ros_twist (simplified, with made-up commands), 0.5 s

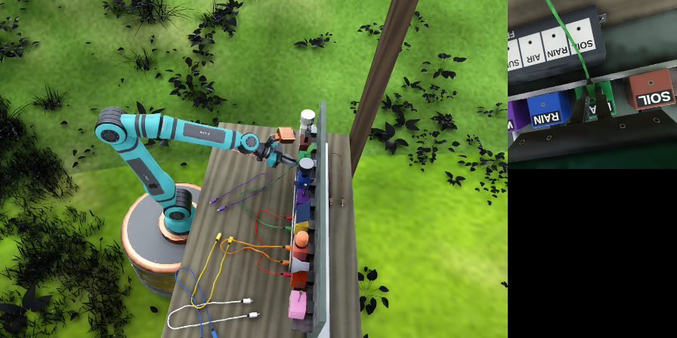R 610 126 991, 91 10 -41, -11 99 0, 13. Base. Camera 662 -924 2198, -14 62 -77, 97 23 2

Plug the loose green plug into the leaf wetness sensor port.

twist: {linear: {x: 0.014, y: 0.002, z: 0.000}, angular: {x: 0.00, y: 0.00, z: 0.00}}
gripper: {position: 0.000}
cmd_vel: {linear: {x: 0.000, y: 0.000}, angular: {z: 0.000}}
